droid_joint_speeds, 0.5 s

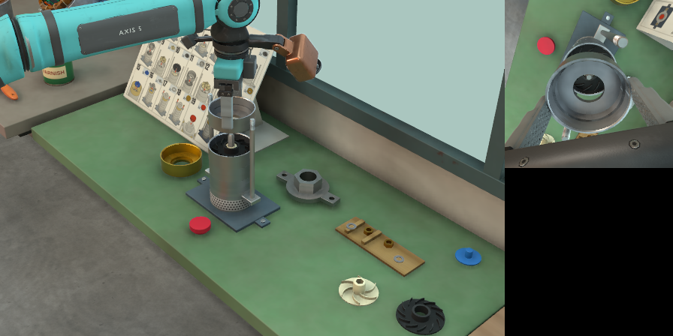R joints 13 19 68 0 93 33, 830 -178 1026, -1 0 -100, 72 69 0, 90. Camera 85 -1229 1779, 50 66 -57, 80 -60 0

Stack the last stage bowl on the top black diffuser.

[-0.01, -0.01, 0.03, 0.00, -0.03, 0.01, 0.26]
